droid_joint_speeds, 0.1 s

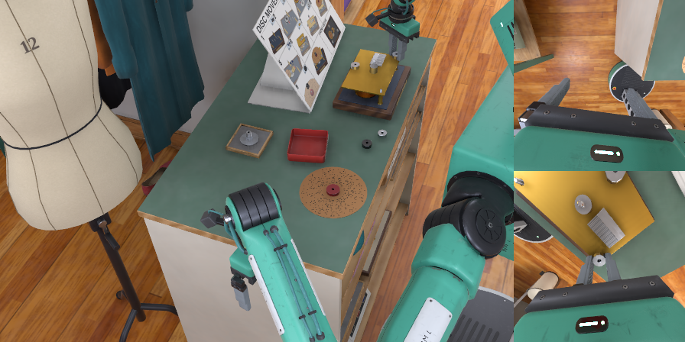R joints 117 70 -121 111 -83 82 149, 512 -405 89, -1 1 -100, 93 -36 -1, 23. L joints -51 84 79 125 104 -115 32, 348 488 224, 0 0 -100, 0 -100 0, 110. Torso joints 609. Base. Camera -75 965 1209, 44 -52 -73, -82 -57 -9

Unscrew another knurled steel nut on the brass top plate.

[0.13, -0.04, -0.14, 0.00, 0.04, -0.02, -2.06, 1.00, 0.01, 0.01, 0.01, -0.01, 0.02, -0.02, 0.01, 0.00, -0.008, 0.000, 0.000, 0.00]
